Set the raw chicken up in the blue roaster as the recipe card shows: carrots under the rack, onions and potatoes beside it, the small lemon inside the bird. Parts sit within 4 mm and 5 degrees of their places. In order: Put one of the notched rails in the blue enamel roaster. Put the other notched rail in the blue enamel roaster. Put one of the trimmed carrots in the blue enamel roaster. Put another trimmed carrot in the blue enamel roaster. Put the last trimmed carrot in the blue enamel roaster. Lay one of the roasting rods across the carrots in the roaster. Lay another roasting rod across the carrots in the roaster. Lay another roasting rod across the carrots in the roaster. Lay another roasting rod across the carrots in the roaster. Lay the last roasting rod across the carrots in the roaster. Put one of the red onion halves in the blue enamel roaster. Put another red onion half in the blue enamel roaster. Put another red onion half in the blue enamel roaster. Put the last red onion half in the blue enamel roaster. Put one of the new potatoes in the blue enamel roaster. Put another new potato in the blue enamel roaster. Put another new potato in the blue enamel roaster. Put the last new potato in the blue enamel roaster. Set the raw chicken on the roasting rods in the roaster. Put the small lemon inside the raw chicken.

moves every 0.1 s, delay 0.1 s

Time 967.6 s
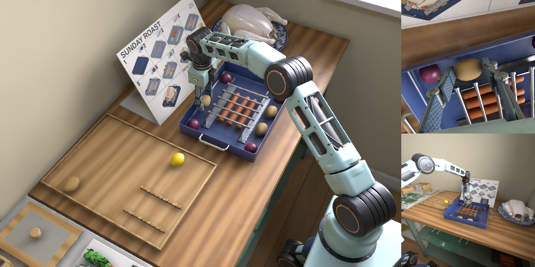C551 R498769509504600507547492588054e550676439

R500513500500501501500
R500517500
R500514500
R500511500
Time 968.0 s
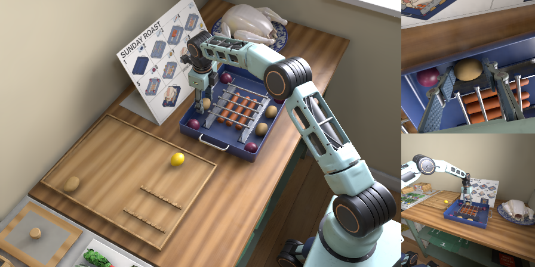C551 R498774508504600507548492588054e550677439

R500508500
hold
R500501500500500500510
R500501500500500500507
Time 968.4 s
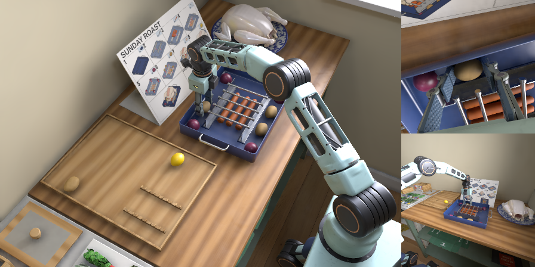C551 R498777509504600507548492588054e549679440

hold
hold
hold
hold
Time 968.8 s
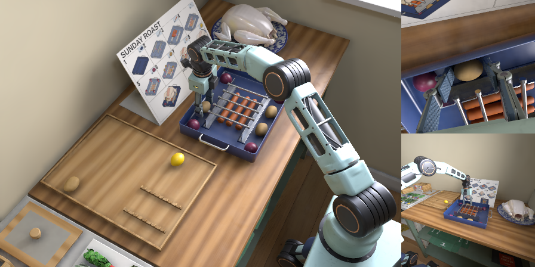C551 R498778509504600507548492588061e549679440

R500486500
R498473498
R489465490500500502500
R478465480500501503500
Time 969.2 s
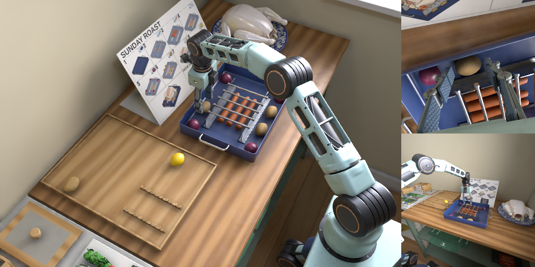C551 R496768507502600507548493588061e550674438

R468473472499501504500
R462486467499501505500
R460495466499502505500
R458497465500502506503
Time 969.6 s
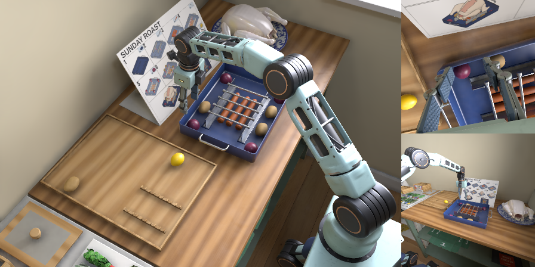C551 R483760495496600506550496587061e548669432

R458499465500502506500
R459500464499502506500
R458500464499502506500
R459500465500501506500
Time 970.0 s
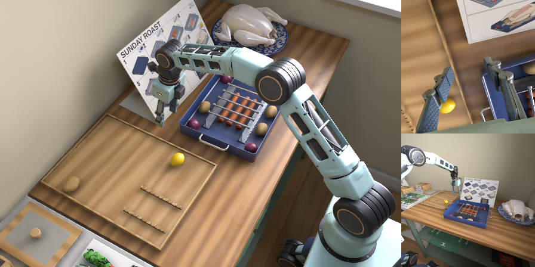C551 R462760478487599506553502585064e540667424

R459500465500501506500
R459500465500502506500
R459500466500502506500
R459500465500502507500
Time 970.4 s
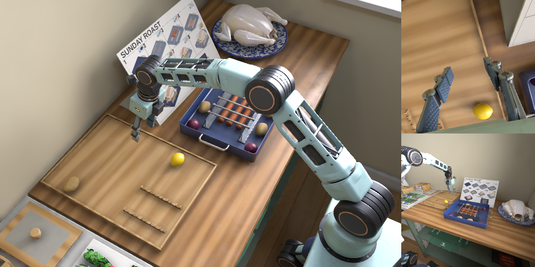C551 R444760462479598507555506583064e534668417

R459500465500502507500
R459500465500502506503
R458500465500502506500e483511486
R459499466500503506500
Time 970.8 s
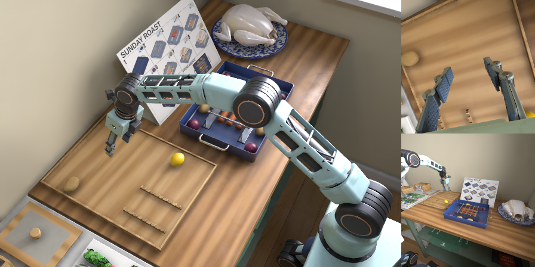C551 R426760447471595508557511581067e526671410

R459499465500503506500
R459500465501502507500
R460501466501502507500
R462501468500502506500
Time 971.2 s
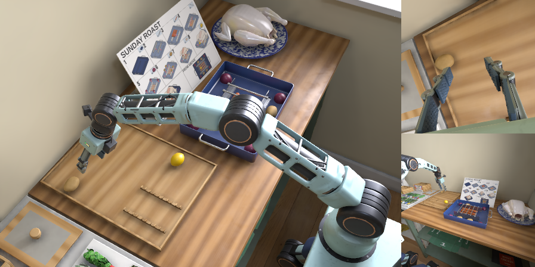C551 R410760433463593510559515580067e520676404

R470502475500502504500
R481503484501501503500
R491502493
hold
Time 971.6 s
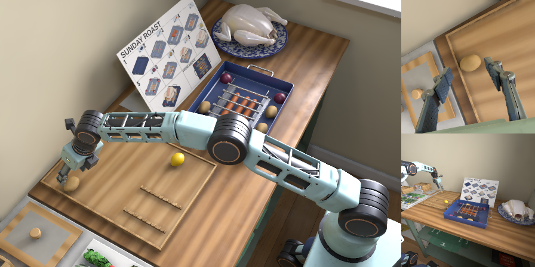C551 R399761423459591511560517578067e513684397

hold
hold
R498509501
R496519501
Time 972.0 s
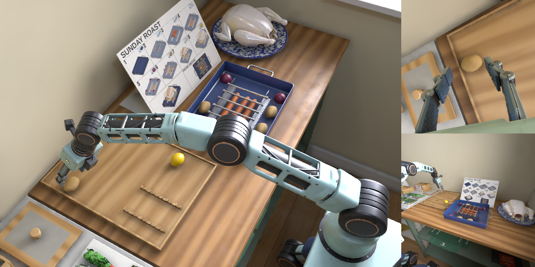C551 R398762424459590511560518578067e512686397

R495526501
R495526501500500501500
R496520501
R497512501
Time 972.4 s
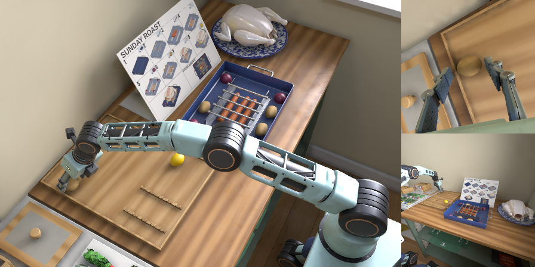C551 R396772424458590511560518578067e510691397

R498505501
hold
hold
R500500500500500500483
hold
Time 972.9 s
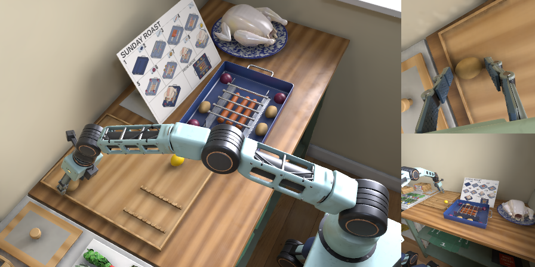C551 R396774424458590511560518578067e509694397

hold
hold
hold
hold
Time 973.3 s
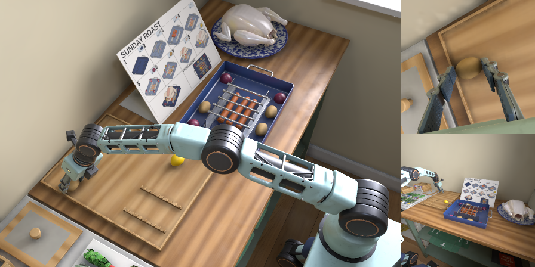C551 R396774424458590511560518578053e509694397

R500500500500500500496
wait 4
R500492500
R501483501
R507470506
R515463513
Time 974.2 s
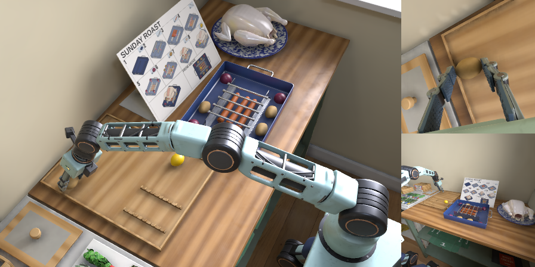C551 R396769425458590511560518578053e510693397

R526469523500499500500
R534480531500498500500
R539490535499498499500
R540495535499498499500
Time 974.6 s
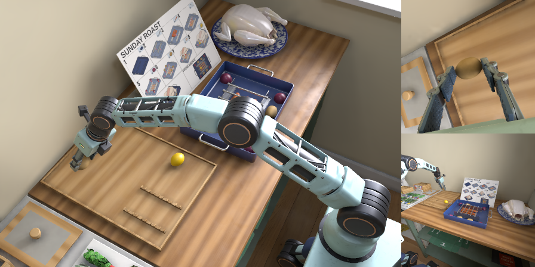C551 R408757436457590511558518579053e519676403

R540499536
R539500535500499500500
R539500536500498499500
R540500536e528489524
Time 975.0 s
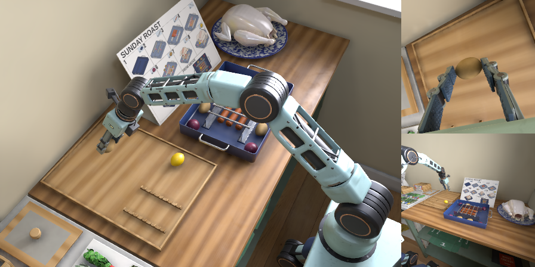C551 R428757453457590509556518581053e534664414

R540500537500499499500
R540500536500498500500
R539500535
R539500535499499500500
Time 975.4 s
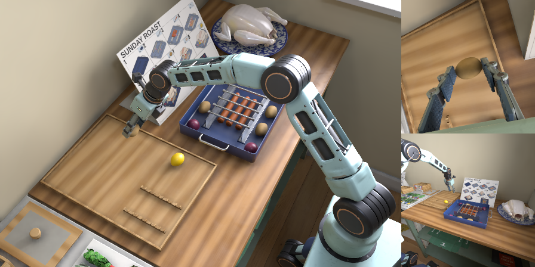C551 R443757467457590509554518582053e544661422

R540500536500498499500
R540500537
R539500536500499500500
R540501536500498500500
